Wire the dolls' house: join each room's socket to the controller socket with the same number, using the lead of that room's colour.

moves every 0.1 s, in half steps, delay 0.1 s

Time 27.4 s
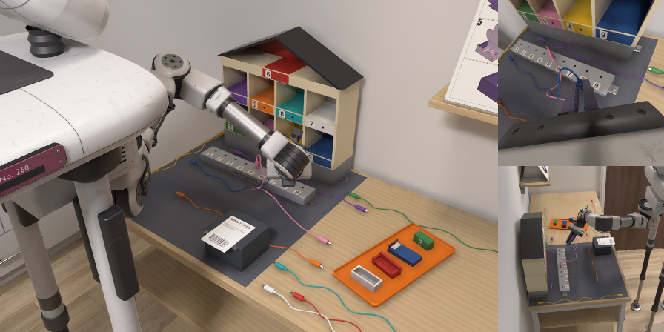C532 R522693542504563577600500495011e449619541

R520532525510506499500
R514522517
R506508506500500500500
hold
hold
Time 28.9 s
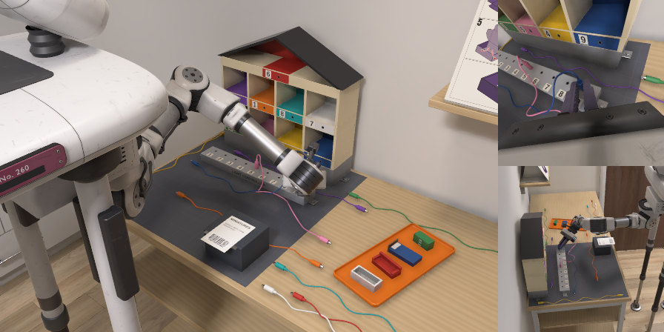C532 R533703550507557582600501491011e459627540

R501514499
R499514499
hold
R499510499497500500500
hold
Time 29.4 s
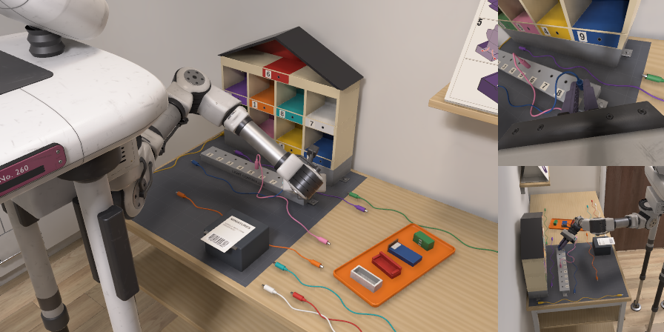C532 R534704550508556582600500491011e460628540

hold
R499514499
R499520499
R499524499
R499528499
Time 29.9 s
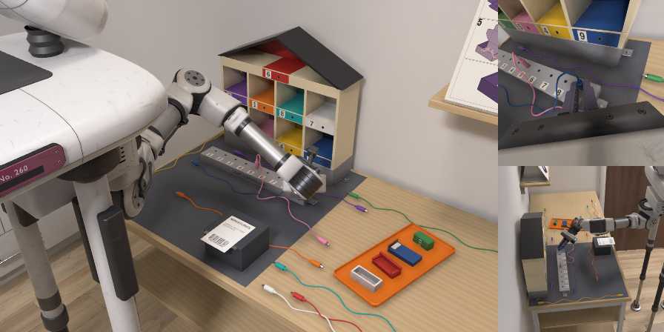C532 R534705550508556583600499491011e460629540

hold
R499522499
hold
hold
R497510500
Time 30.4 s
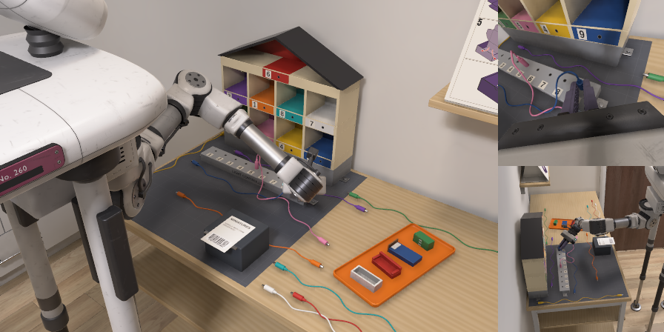C532 R534706550508555583600499491011e460630540

R499500499
R499498499
hold
R499496499
hold
R499496499499500501515
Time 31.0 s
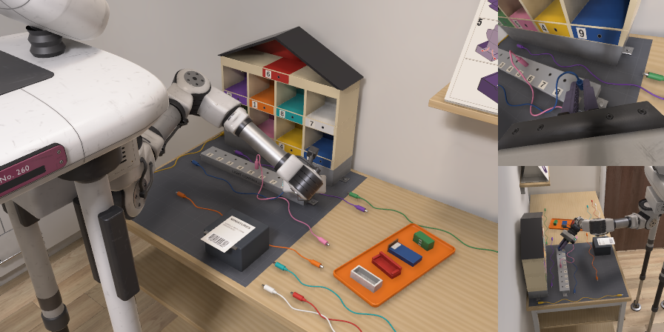C532 R534706550508558581600500491011e459629540

hold
hold
hold
hold
hold
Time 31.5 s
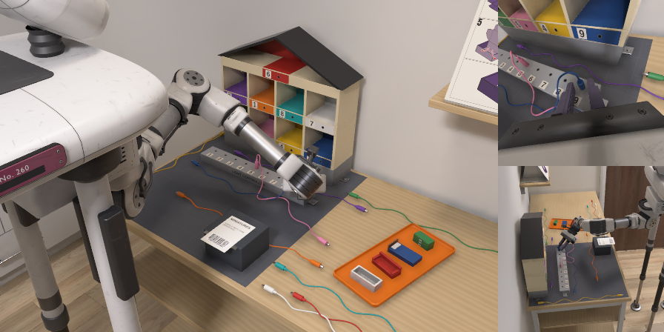C532 R533705550507558581600500491026e459629540

R500498497
R496480482
R493462465497502500500
R493464467489512500500e475464500
R494480480477522503500
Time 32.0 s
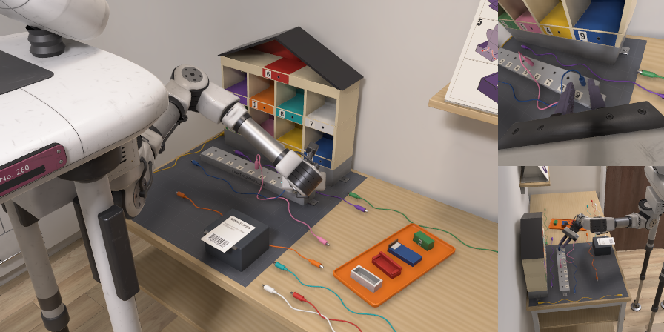C532 R533700545508559580599500489026e459627540

R494488492473528504500
R494490492475530506500
R496490490476532507500
R494490489476532507500
R494488489477532508500
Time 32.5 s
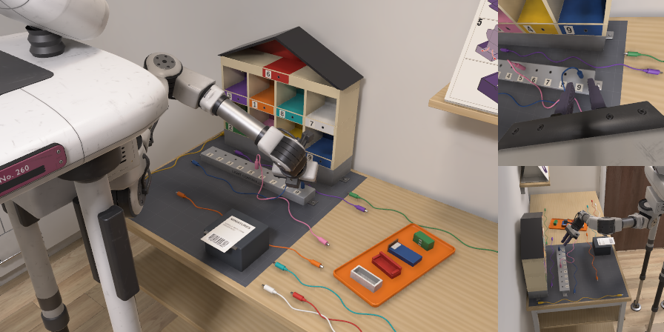C532 R531697542524577559592500461026e440618542

R493488487479534510500
R493490487482536510500
R492490489482536510500
R492490489484536510500
R492488489486536511500
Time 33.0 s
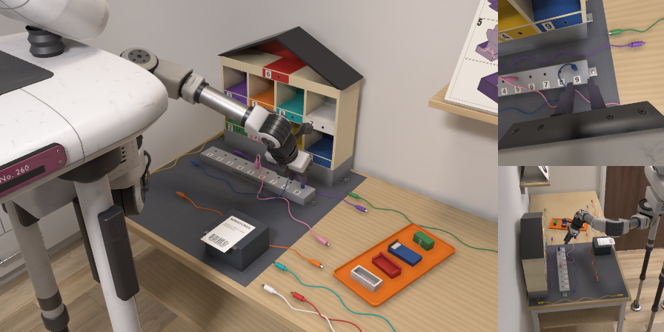C532 R529694539531588536576500435026e428616542

R490488487489538511500
R490488487490538510500
R490490487493538510500
R490492487493536510500
R494496492496524507500
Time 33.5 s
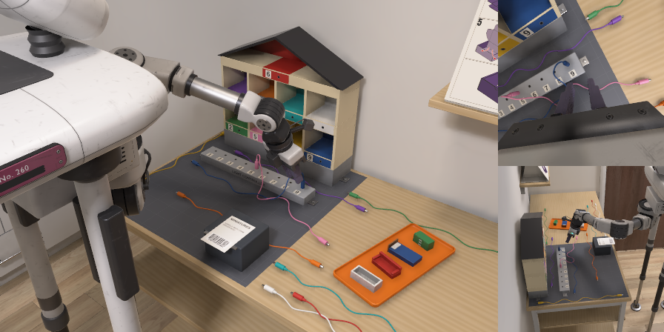C532 R526692536532593520553500415026e422615541

hold
hold
hold
hold
Re496526507
Re490546513
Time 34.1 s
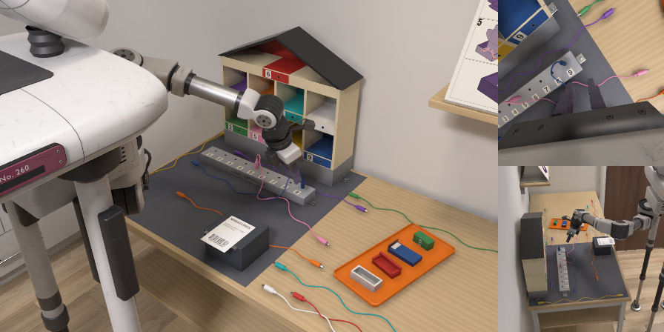C532 R526691535531594517547500411026e421617542

Re490550513
R497498494499514501500
R494494486497528506500
R494492483497538508500
R494496480497540508500
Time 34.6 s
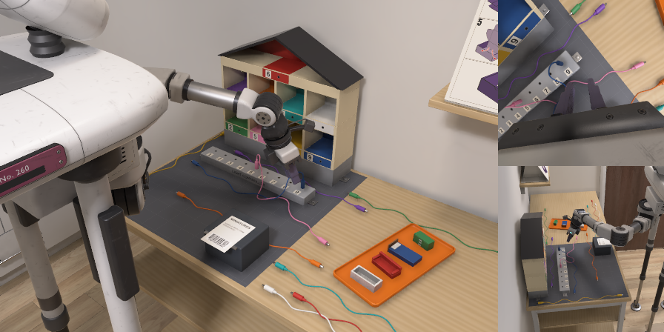C532 R525690533530595510531500405026e419624543

R496498479497540508500
R499498479499540507500
R499498479500540506500
R500498480500540506500
R500498480500540506500e510498501
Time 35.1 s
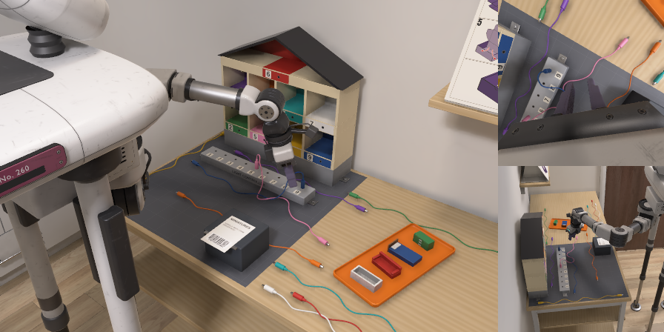C532 R524690527526597499496501400026e420626544

R500500480500540506500e513498501
R501502479500540506500
R503502477500540506500
R501502479500540503500
R503504480500540503500
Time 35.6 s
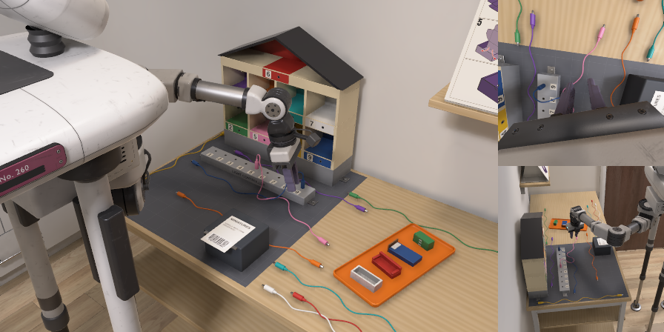C532 R524690522519598492460500408026e424627544

R503504480503540503500
R504504479503540503500
R504502479503540503500
R504502479501540504500
R506504480503540503500
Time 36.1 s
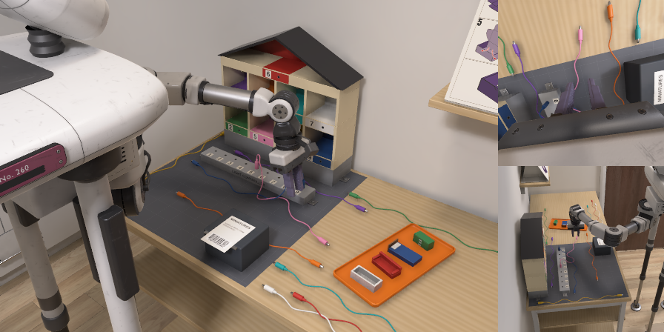C532 R525691517513598488430500428026e430629545

R504506482503540503500
R503506480503540503500
R504504479501540501500
R506504480501540501500
R506504480504540501500
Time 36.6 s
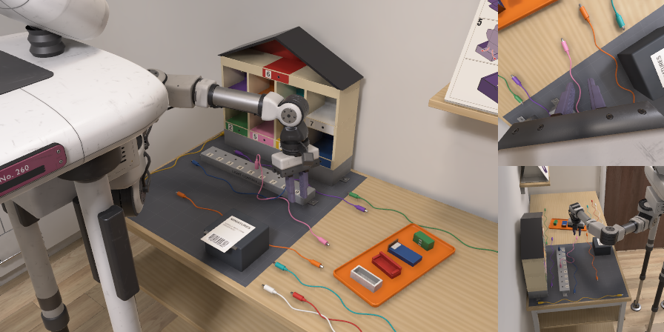C532 R526692512507599486411500455026e435630545

R506506480504540501500
R506506480504540501500
R506506480503540500500
R506504480503540500500
R506504480503540500500
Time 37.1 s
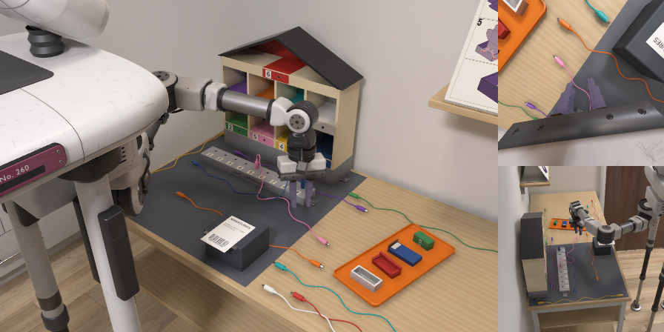C532 R528693506501599489400500493026e442632544

R507506482503540500500
R506506480503540500500
R506506480504540499500
R506506480504540499500
R506506480503540500500
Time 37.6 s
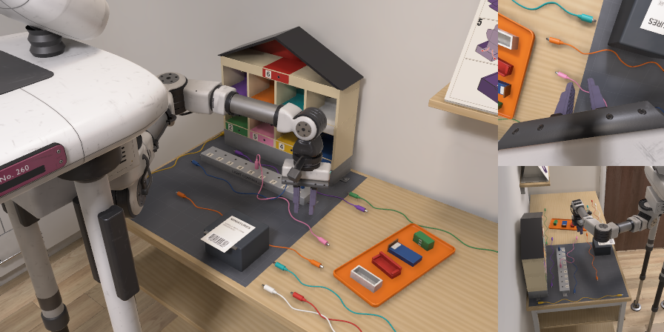C532 R529695502498600492403500526026e447632544

R506504480503540500500
R506504480504540499500
R506506480503540497500
R506506480503538497500
R507506482503540497500
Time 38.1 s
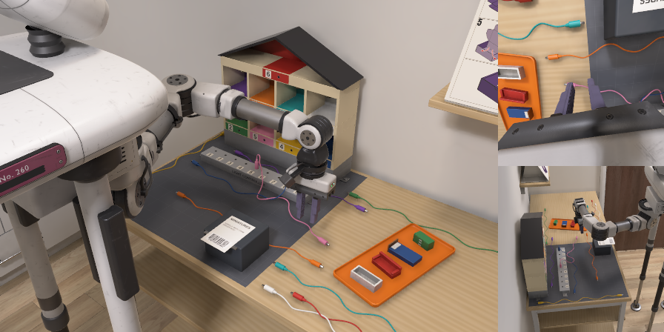C532 R531696496497600496419500559026e453633542

R507504482503540497500
R506504480503540497500
R506504480503540497500
R506506480503540497500
R506506480501540496500
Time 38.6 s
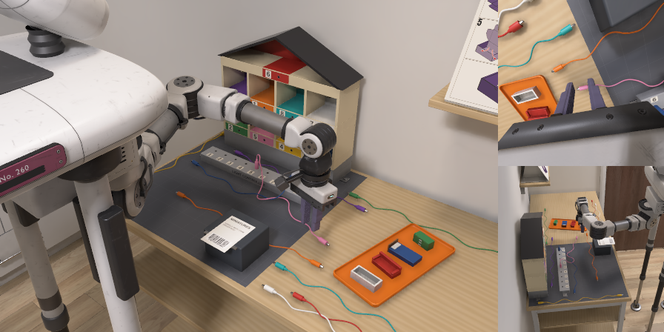C532 R532697492498600500445499584026e457634541

R506506480501540496500
R506504480501540496500
R506504480501540496500
R506504480501540496500
R506506480500540494500
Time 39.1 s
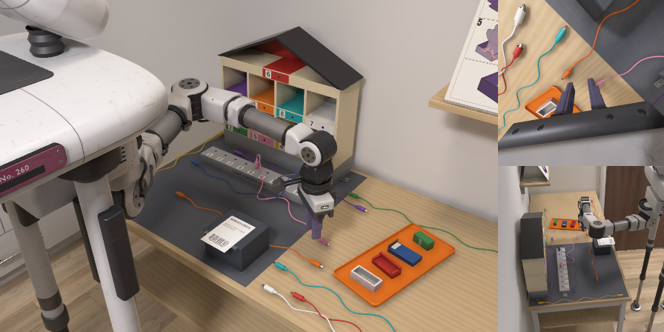C532 R534699486502600501478499598026e460635540

R506506480500540494500
R506506480500538494500
R507504482500538494500
R506504483499540493500
R504504482497540492500
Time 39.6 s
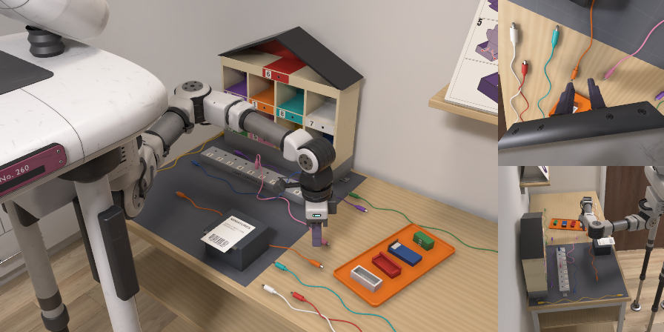C532 R535700481507600499518499598026e462637540

R506506480499538490500
R506506480497538489500e496520501
R506506480494538489500e490528504
R506504483494538489500
R507504482494538489500
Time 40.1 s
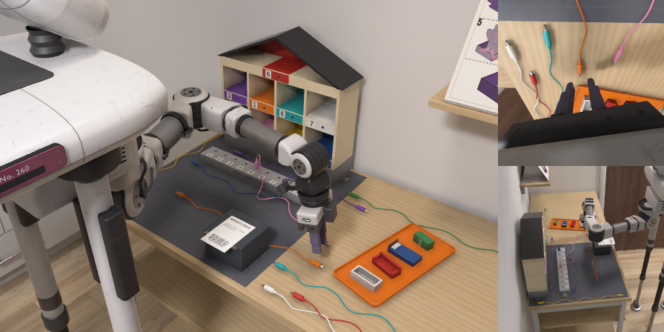C532 R537701476515598492550499586026e460642541

R504504479493536487500e487508504
R501502484494522492500
hold
hold
R500502500500500500500
hold
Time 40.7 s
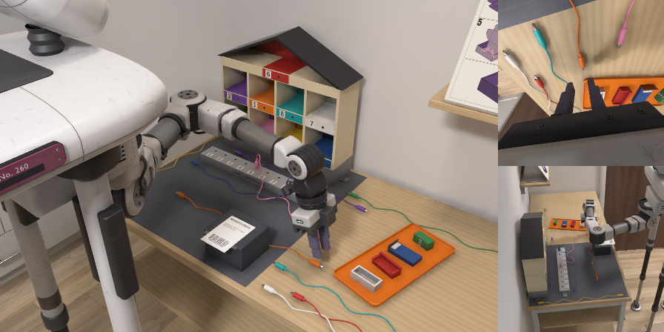C532 R537702473519597486564499577026e458643541

R500500503499490499500
R501500504497474500500e497490500
R500502503499462499500
R500502500499460499500
R499502501499460499500
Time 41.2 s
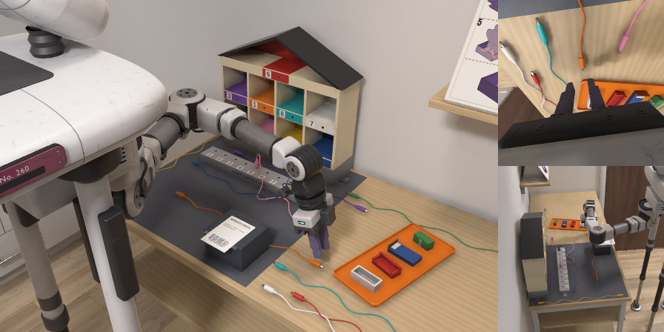C532 R537702473522597489548499587026e457641542

R500502503499458499500
R499502501500458497500
R499502501500460497500
R499502501500460497500
R501502501500460497500
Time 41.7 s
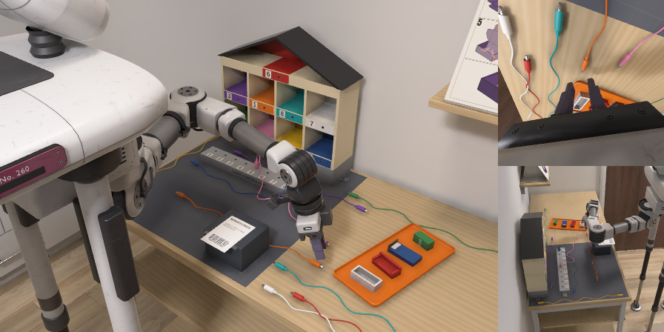C532 R537703474527596497514499599026e459640541

R500502500500460497500
R499502501501460499500
R499502501501458499500e521506493
R499504501501458499500
R499504501500460497500
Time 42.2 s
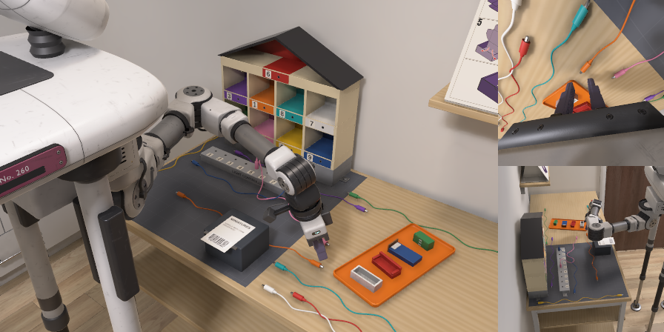C532 R537703474528596508477499597026e463641539

R499504501500460497500
R499502501501460499500
R499502501501460499500
R500502500501460499500
R499502501501458499500
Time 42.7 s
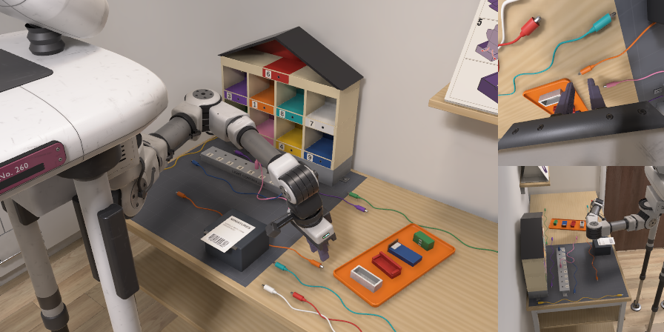C532 R536704474526595517447499585026e468641538

R499502501501458499500
R499502501501460499500
R500502500501460499500
R500502500503460500500
R499502501503460500500e525512486
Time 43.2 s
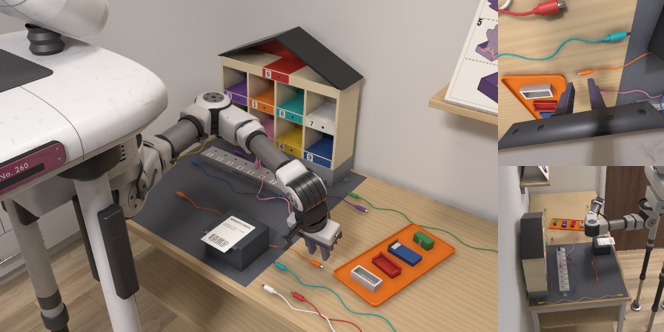C532 R536705475519594528418500557026e476642533

R499502501503460500500
R499502501503460500500e525474483
R500502500504460499500
R499502501504460499500e524460482
R499504501501460499500e520466483
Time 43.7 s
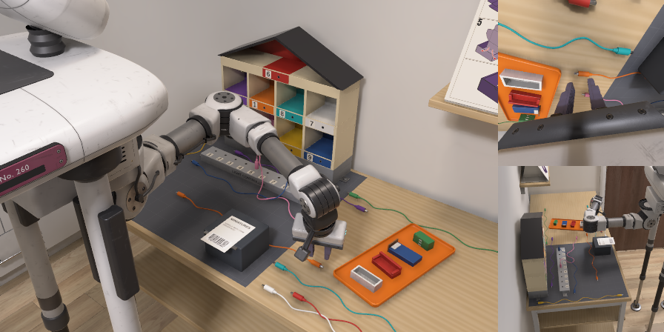C532 R536705475508593535403499524026e482638529

R500500503500472500500
hold
R500500500500498500500
hold
hold
